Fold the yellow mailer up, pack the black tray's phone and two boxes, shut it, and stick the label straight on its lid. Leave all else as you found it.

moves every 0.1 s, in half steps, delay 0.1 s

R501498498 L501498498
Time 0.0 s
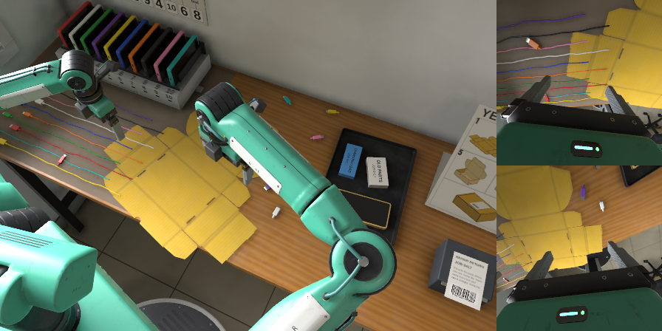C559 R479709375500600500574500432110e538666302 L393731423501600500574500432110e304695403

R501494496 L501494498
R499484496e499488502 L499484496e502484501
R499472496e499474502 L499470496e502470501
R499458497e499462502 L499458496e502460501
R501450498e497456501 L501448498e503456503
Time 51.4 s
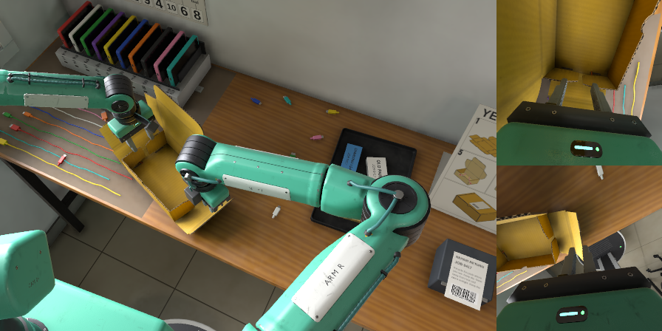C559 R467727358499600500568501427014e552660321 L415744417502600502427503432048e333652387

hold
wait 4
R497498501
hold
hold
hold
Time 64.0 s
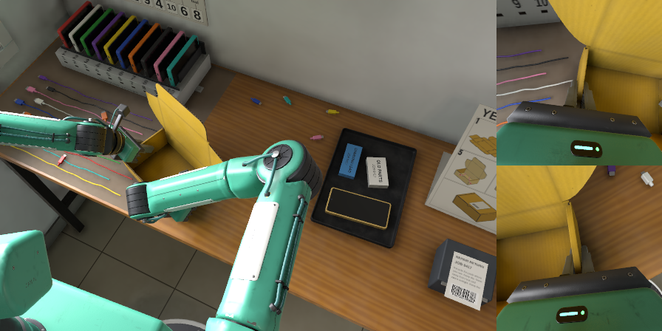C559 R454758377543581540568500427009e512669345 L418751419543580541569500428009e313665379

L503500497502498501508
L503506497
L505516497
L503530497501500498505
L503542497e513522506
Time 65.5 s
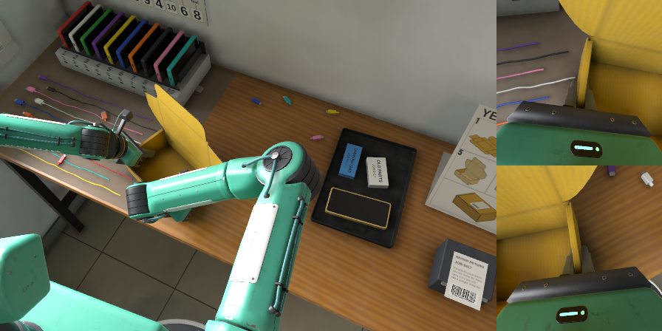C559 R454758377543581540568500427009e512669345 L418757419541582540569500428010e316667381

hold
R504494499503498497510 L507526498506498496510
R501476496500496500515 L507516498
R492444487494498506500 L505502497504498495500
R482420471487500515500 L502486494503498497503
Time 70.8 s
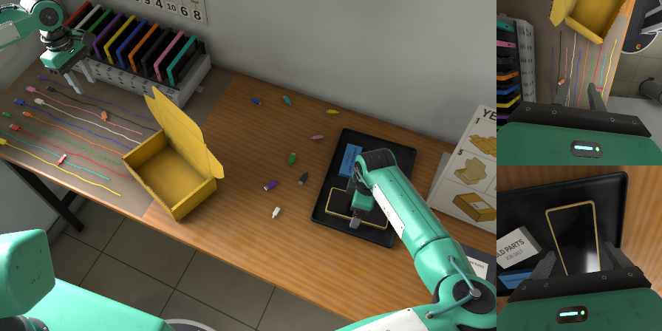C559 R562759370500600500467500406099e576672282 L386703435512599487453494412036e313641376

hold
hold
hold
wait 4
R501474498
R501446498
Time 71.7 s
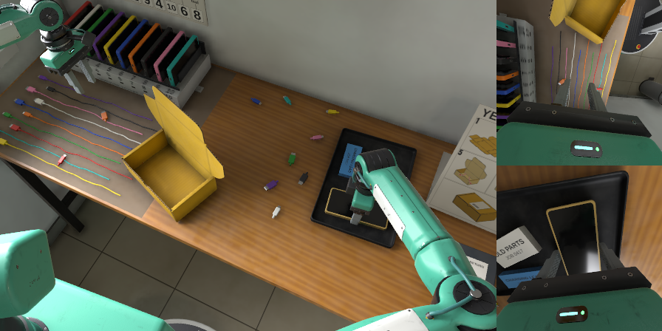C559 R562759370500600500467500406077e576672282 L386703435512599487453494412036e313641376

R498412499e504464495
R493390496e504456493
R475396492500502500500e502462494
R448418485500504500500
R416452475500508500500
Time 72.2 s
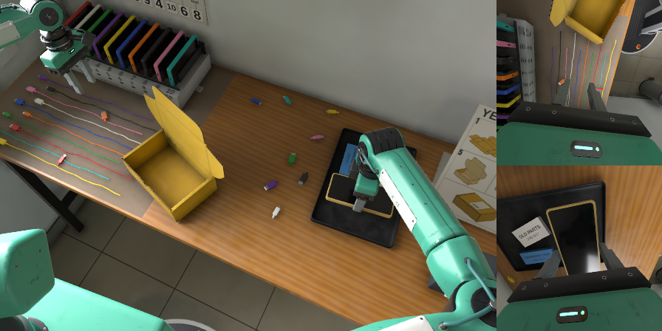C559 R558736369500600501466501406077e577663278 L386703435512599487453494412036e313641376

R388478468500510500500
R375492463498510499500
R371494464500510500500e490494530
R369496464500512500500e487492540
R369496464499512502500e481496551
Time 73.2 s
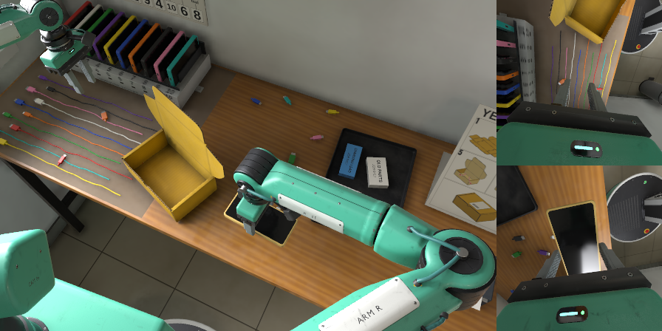C559 R493730351501600500447501415077e570659296 L386703435512598487453494412036e314641376

R375496482499510502500e435500595
R384498515502510501500e422500599
R394500547502512501500e412504595 Le506494502
R402500573499512502500e411508587
R408500590499512502500e405508578
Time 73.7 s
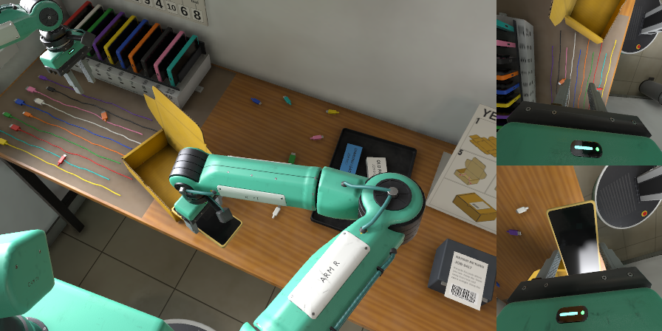C559 R462730354501600500439500421077e551660322 L386703435512598487453495412036e314641376

R410502595502512501500
R410502595502510501500
R410500595502510501500
R414506590502510501500
R432514573502508501500
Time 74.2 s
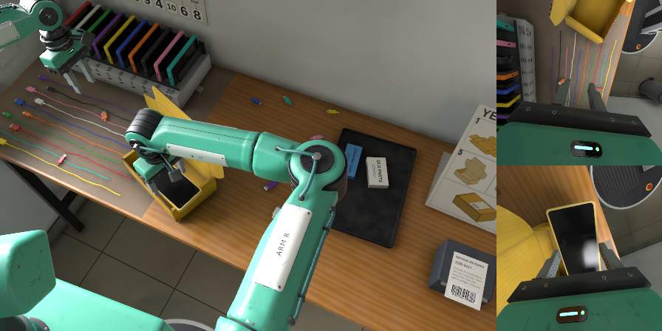C559 R437732380501600499431500428077e524663341 L386703435512598487453494412036e314641376

R454518552502506501500
R478512529
hold
hold
R503496499
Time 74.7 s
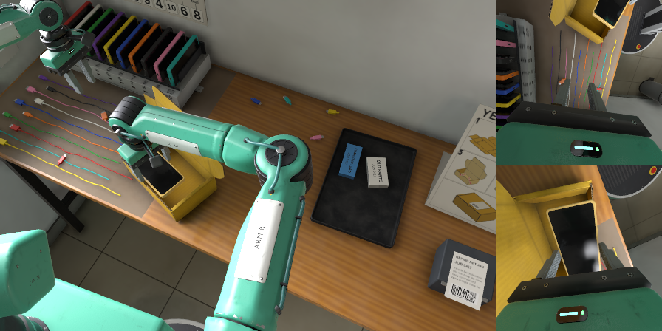C559 R428735389501600500428500430077e510666346 L386703435512598487453494412036e314641376

R502500501 Le506492506
R512516508
R522536516501500503500
R526560517
R520572515
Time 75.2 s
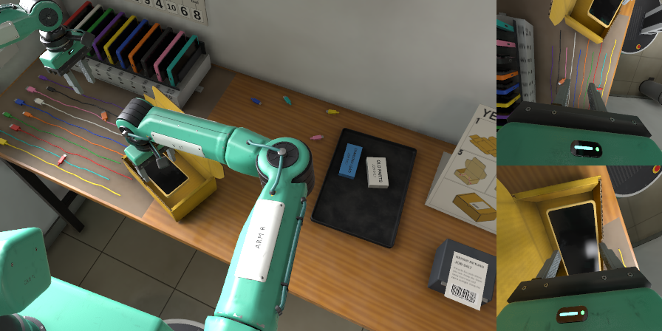C559 R430741392500600500428500430077e510667346 L386703435512598487453494412036e314640376

R512574508
R504566501
R501548498
R501530496502500501510
R503512497500500500509
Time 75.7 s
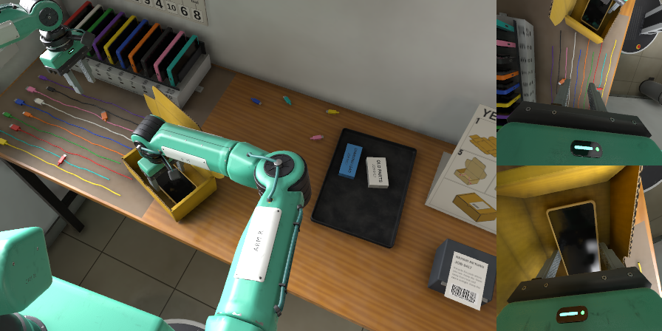C559 R432759394500600500428500430077e509678345 L386703435512598487453494412036e314640376

R503500497500500500500
hold
R501498498
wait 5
R503498497
hold
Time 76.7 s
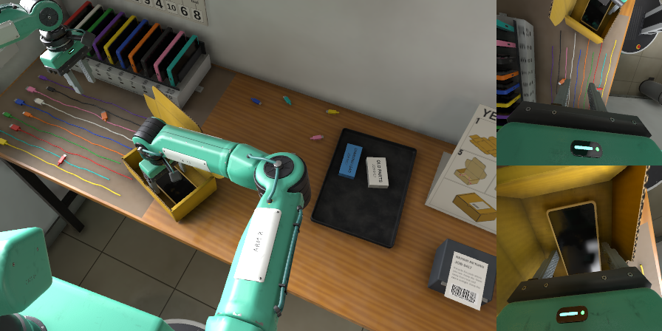C559 R432760394500600500428500430086e509679345 L386703435512598487453494412036e314640376

hold
hold
R499464496
R498428493
R501400485500498500500
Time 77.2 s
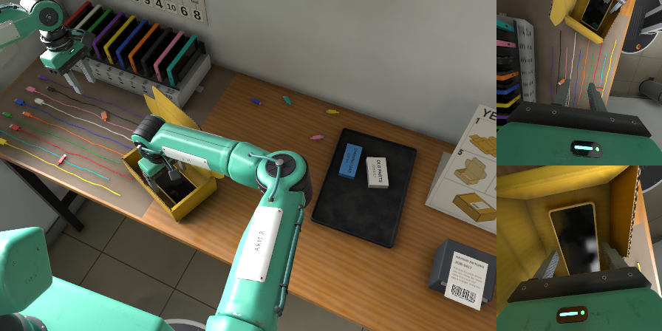C559 R433755394500600500428500430086e510678345 L386703435512598487453494412036e314640376

R508394475500492500500
R531416451500480500500
R556448426500470500497
R576472409500462500500
R585482400498458499500
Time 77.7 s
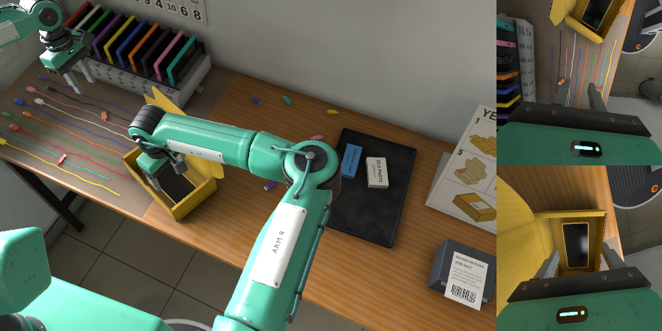C559 R440734382499600501441501419083e522664342 L386703435512598487453494412036e314640376

R587490394498456499500
R587490394498454499500e596486432
R587490396498454499500e591482427
R588492405498454499497
R591494439498454499500
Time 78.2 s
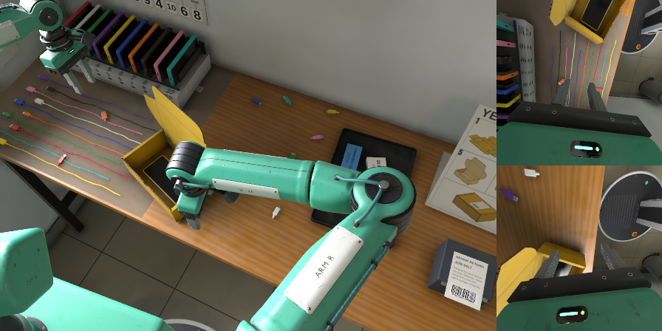C559 R463731355499600501479501402082e548660324 L386703435512598487453494412036e314640376

R597498479496454499500
R603500527496454499500
R607504560498454499500
R607504577500456500500
R607504579500456500497e514498477
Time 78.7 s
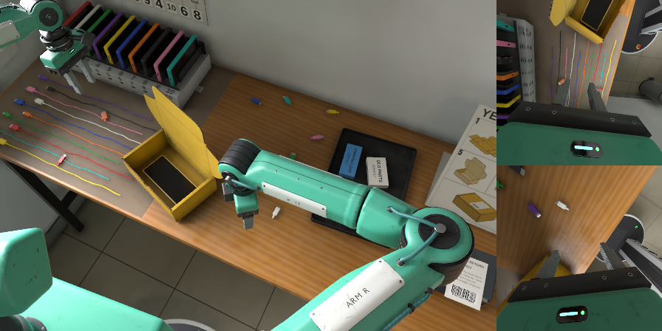C559 R490731359499600500522500402080e565659305 L386703435512598487453494412036e314640376

R605504578501454498500
R605502578501454498500
R607502579501454498500
R607502579500454500500
R605504578500454500500
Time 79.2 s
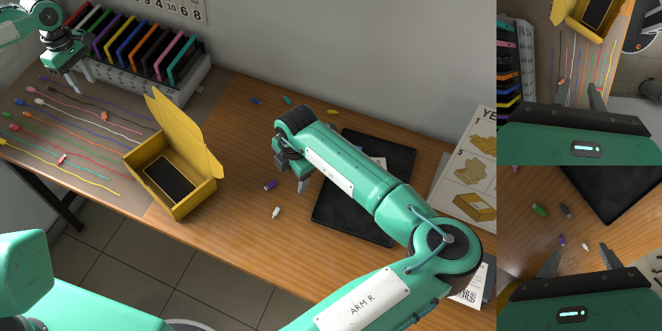C559 R519732381499600499560500420077e567660301 L386703435512599488453495412036e314640376

R605504578503454499500
R607502579503454499497
R605504576501454498500e464512551
R600512566501458498500e460512550
R591522551503464499500
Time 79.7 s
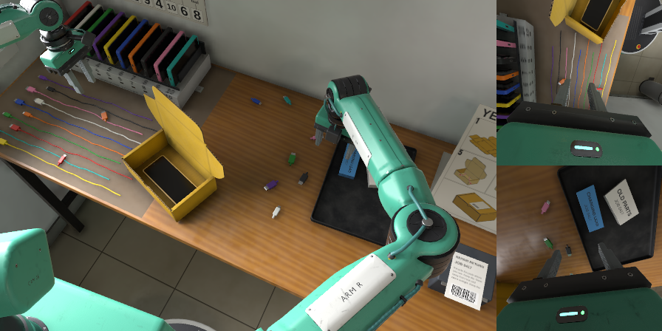C559 R548734402499600499588500452074e562663309 L386703435512599488453495412036e314640376

R571534521503476499500
R549540497501488498500
R526526490
hold
hold
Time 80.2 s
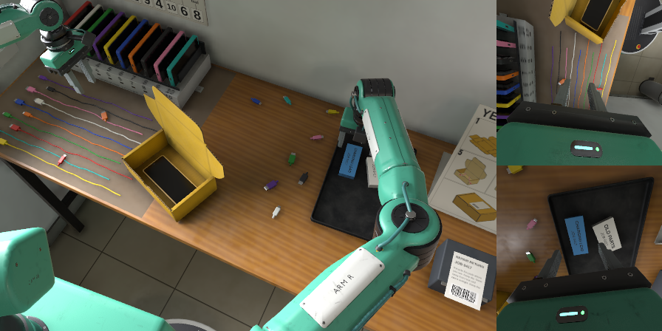C559 R562741406499600499594500466074e558668314 L386703435512599487453494412036e313640376

hold
hold
hold
hold
R496524492502500501490
R493552489503502499482
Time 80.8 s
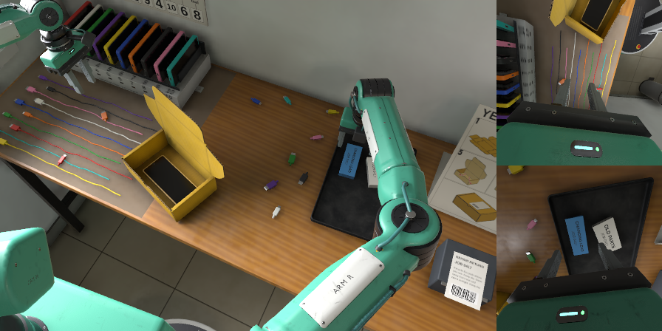C559 R562742406500600499594500465073e558668314 L386703435512598487453494412036e314640376

R492570487
R492572491
R496558492
R497536495
R499516497
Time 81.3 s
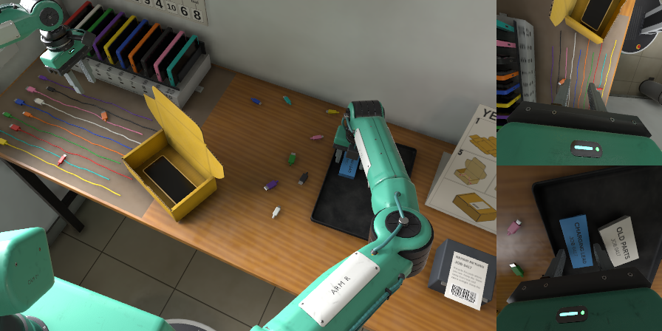C559 R560759404500600500594500465056e557676314 L386703435512598487453494412036e314640376

hold
hold
R499498497502500501476
hold
hold
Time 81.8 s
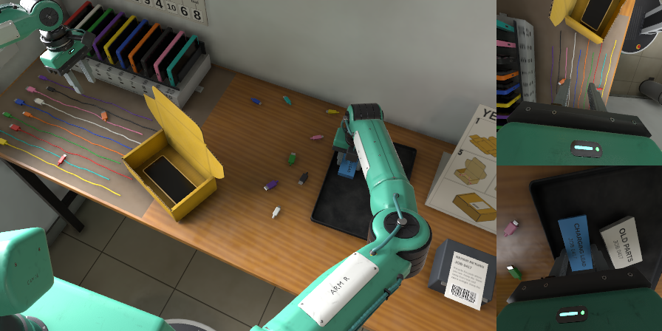C559 R560760404500600501594500465042e557677314 L386703435512598487453494412036e314640376

hold
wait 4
R501474498
R499446497
R499412496
R496394494
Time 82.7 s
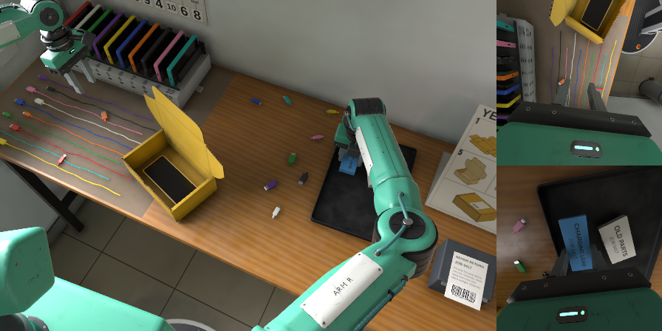C559 R560753404500600501594500465042e559675313 L386703435512598487453494412036e314640376

R480398485500502500500
R457420469498504499500
R430450450497506501500
R409476437499508502500e521478467
R395492428500508500500
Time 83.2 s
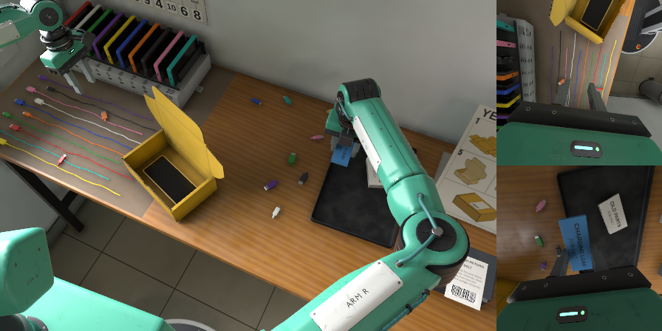C559 R546732395500600501592500461042e566662303 L386703435512598487453494412036e314640376

R390496424500508500500
R388498424499510502500
R389498426499510502500
R389498426499508502500
R390498424499508502500e496494507
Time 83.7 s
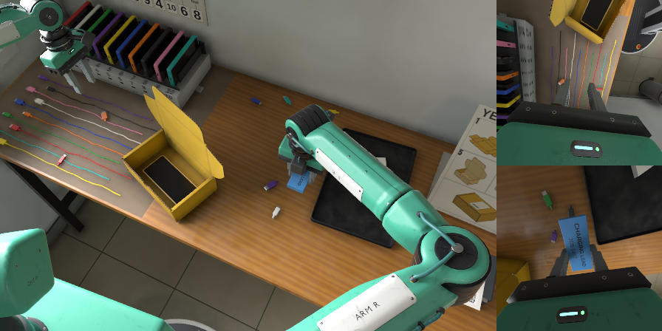C559 R520731377501600501589500454042e569660298 L386703435512598487453494412036e314640376

R388498424499510502500e491490516
R388496425499510502500
R388498425497510501500
R389498426497508501500
R390498432500508500500
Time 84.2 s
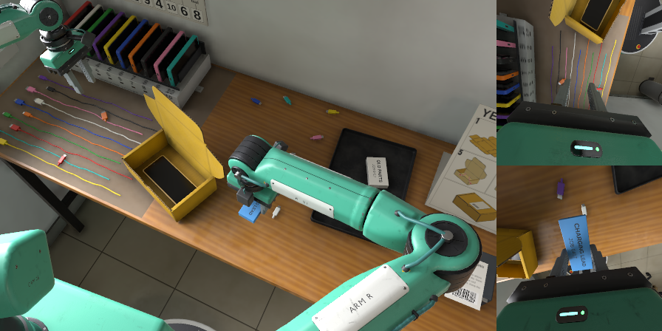C559 R490731357500600500584500446042e566659302 L386703435512598487453494412036e314641376

R391496448500510500500
R396496485499510502500
R399498526499508502500e422502584
R404498563499508502500e411500585
R408496583502508501500
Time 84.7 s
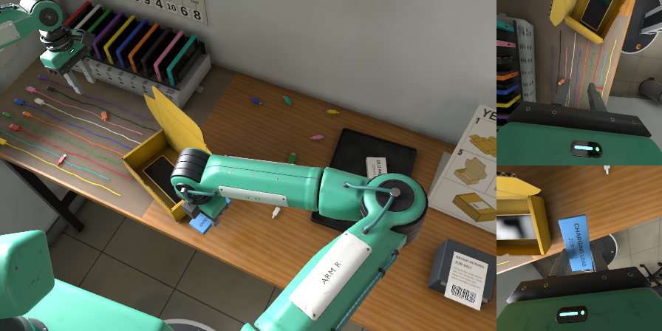C559 R462730354501600500580499439042e551659321 L386703435512599487453494412036e314641376

R408494590502510501500
R408494590502510501500
R410496590501508503500
R411496593501508503500
R411498591502510501500
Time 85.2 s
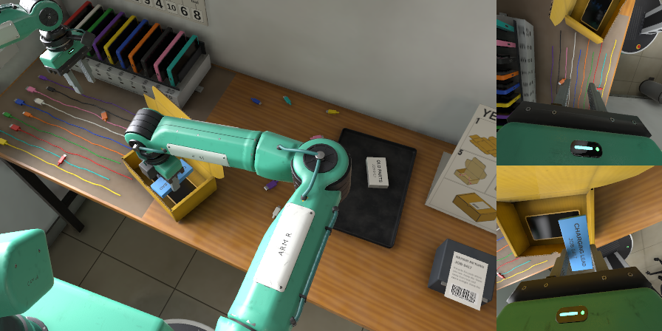C559 R435729381500600499573499432042e519661343 L386703435512598487453494412036e314641376

R415504586502508501500
R431512570504506501500
R452516552504504501500
R479510527
R496502507
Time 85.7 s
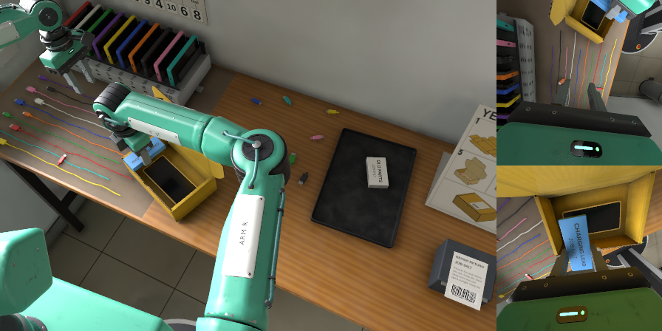C559 R418732397500600500570500428042e499664348 L386703435512598487453494412036e314641376

hold
hold
R511520510500502500500
R523542520
R526564523498502499500
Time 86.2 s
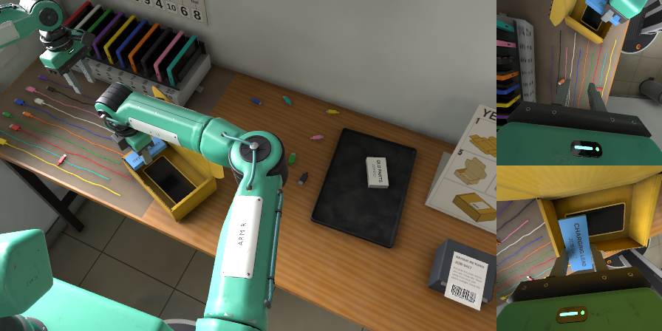C559 R420737400500600500569500428042e498668349 L386703435512598487453495412036e314641376

R524576523500502500500
R515578513
R510568503
R504550499
R503532499500500500512
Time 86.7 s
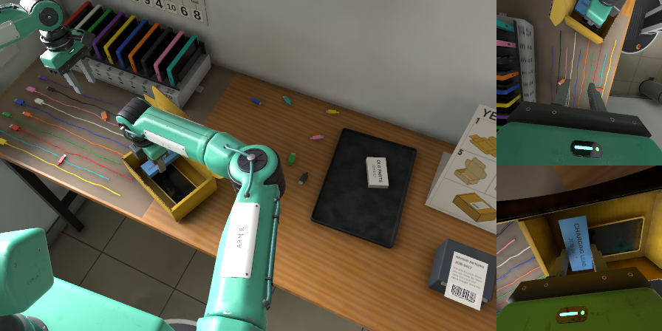C559 R424755403500600500569500427042e497677348 L386703435512598487453494412036e314641376

R501514496
hold
hold
hold
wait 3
R499466496
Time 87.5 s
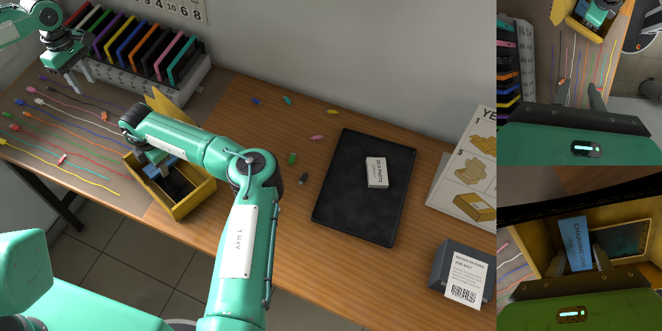C559 R424758403500600499569499427054e496679348 L386703435512598487453494412036e314641376

R498430493502502501500
R501406485502504501500
R509402471500508500503
R534424448500520500500
R560456427500534500500
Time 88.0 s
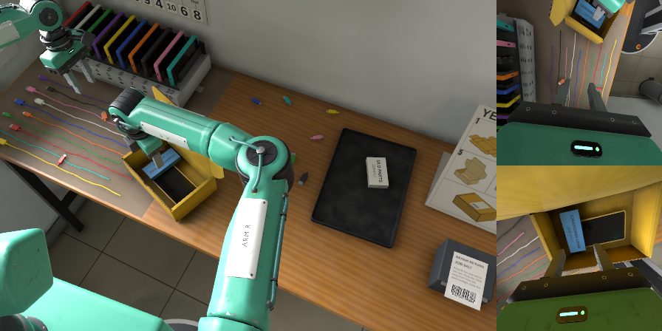C559 R425738399500600501565500424057e501669348 L386703435512598487453494412036e314641376

R576478409498542499500
R583486401497544501503
R583492399499546502500e606484453
R583492399500546500500
R584492397498546499500
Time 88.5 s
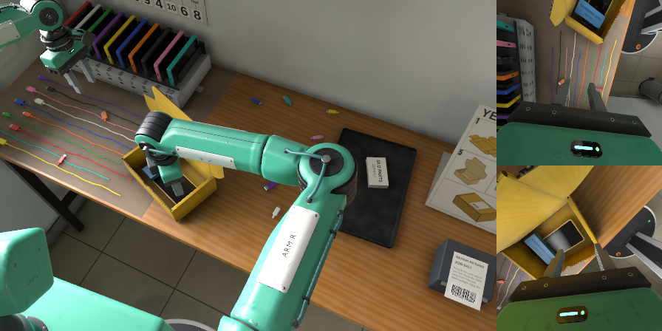C559 R447733373500600501527501404060e533661336 L386703435512598487453494412036e314640376

R586494398498546499504
R587492402498546499500
R588492411498546499500
R593496440498548499500e579496420
R599498475498548499504e570496420
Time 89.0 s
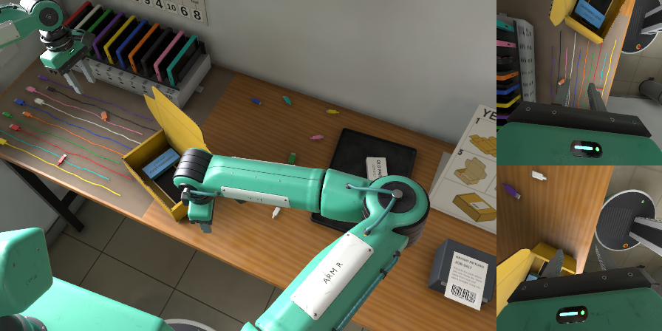C559 R468731351500600501489501401064e552660320 L386703435512598487453494412036e314640376

R607502514497546501500e558496424
R612504543498546499500e546502435
R614502558500548500500e534504446
R614504558500546500504e528506454
R614500558500546500500
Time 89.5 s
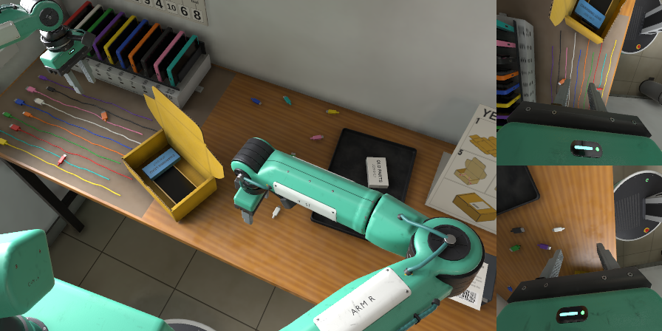C559 R500732361499600499444499417072e569660299 L386703435512598487453494412036e314641376

R614500558501546498500
R614504558501546498500
R614504558501546498504
R611502559501546498500
R611502559501546498500e494502513
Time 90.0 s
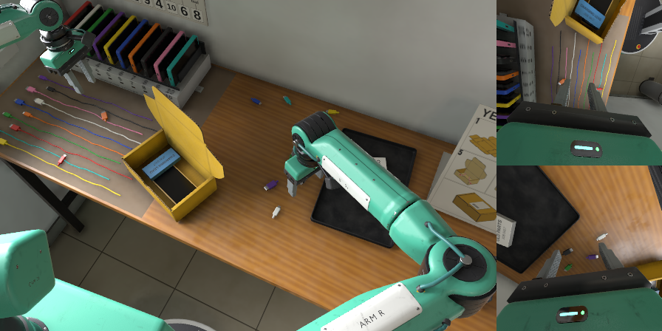C559 R528732376500600499416499445076e571661294 L386703435512599487453495412036e314641376

R611502559503546499500e491504520
R611502559503546499504e484506529 Le505500504
R612506557501546498500
R612506557501546498500
R607510547501542498500
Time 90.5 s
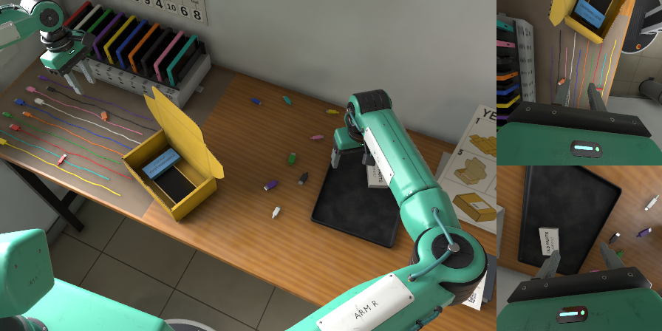C559 R559734392499600499401499486080e569663299 L386703435512599487453494412036e314640376

R596522534501536498500
R572534511503522499500
R547538490503510499500
R523524487501504498500
R506508494
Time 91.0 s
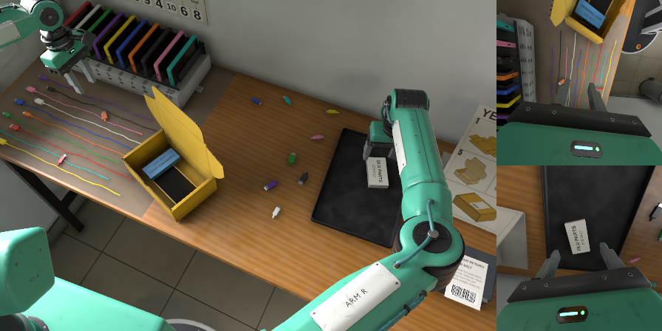C559 R579741397499600500400499509080e565668305 L386703435512599487453494412036e314640376

hold
hold
hold
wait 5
R496498499
hold
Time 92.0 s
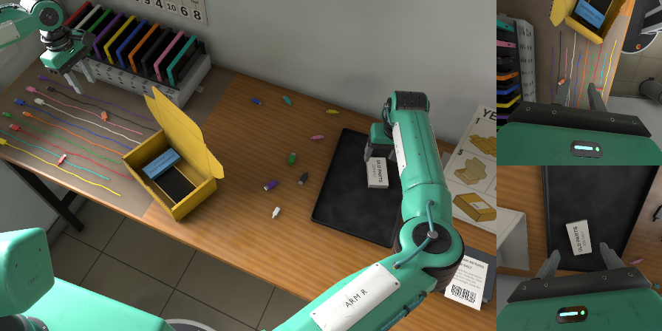C559 R579742397500600500400500509080e565668305 L386703435512598487453494412036e314640376

R499498497
hold
R501502498500500500497
R499524497
R497548497500500500496
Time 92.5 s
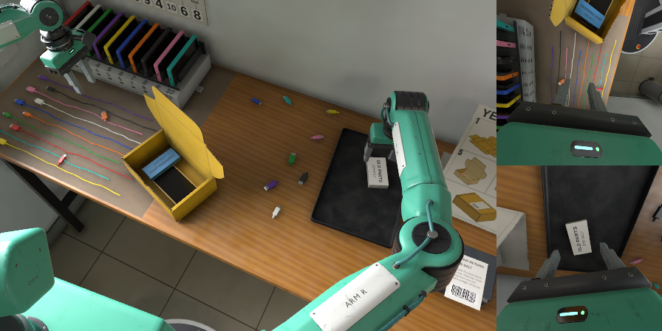C559 R579742397500600500400500509077e564669306 L386703435512599487453494412036e314640376

R497566497
R499568497
R499556497
R499536497503500499500
R499514497
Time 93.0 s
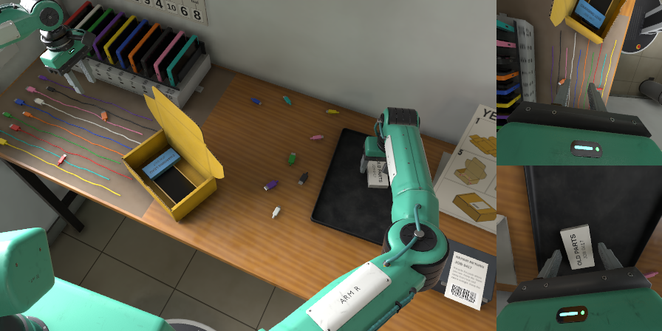C559 R579758397500600499400500509074e562677308 L386703435512599487453494412036e314640376

R499502496
hold
R499498497500500500466
hold
hold
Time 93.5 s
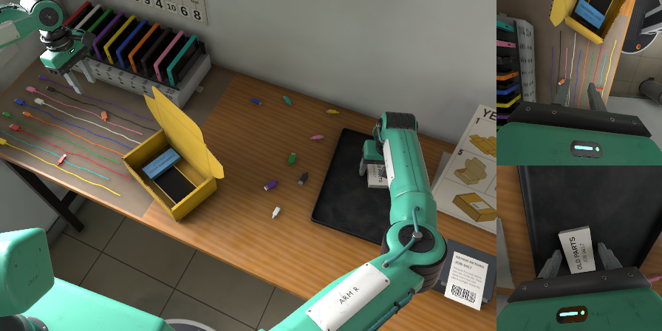C559 R579760397500600500400500509063e562678308 L386703435512599487453494412036e314640376

hold
hold
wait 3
R501472498
R501444498
R499410497
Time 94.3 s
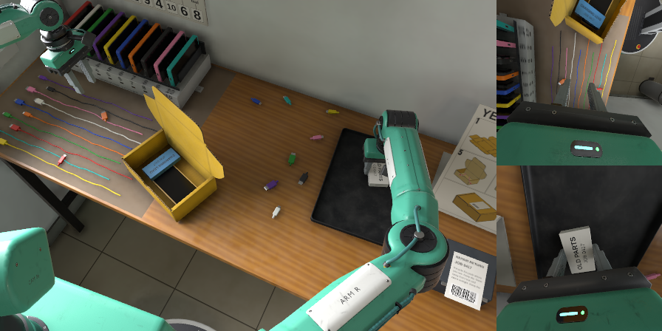C559 R579754397500600500400500509050e563675307 L386703435512598487453494412036e314640376

R493392496500498500500
R473396485500488500500e516446484
R448420473500476500500
R417454458499464502500
R391482446499454502500
